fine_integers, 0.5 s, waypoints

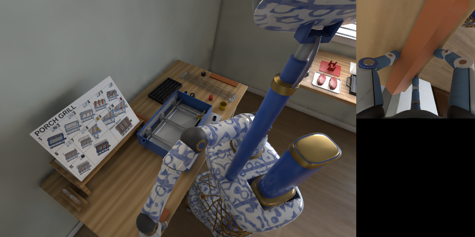R -143 540 14, 0 0 -100, -77 -64 0, 82, tips 0 -46 146, 45 25 146, -43 25 146. Base. Camera -313 508 1020, 59 -22 -77, -32 -95 3
-14284,54030,1380,28409,-13325,-34,8190,0,-4570,14608,4478,2524,14581,-4321,2467,14582,0,0,0

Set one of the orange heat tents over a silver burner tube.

-14158,53964,734,28474,-13373,208,5150,0,-2983,14407,2603,1476,14374,-2505,1201,14331,4,-5,-1
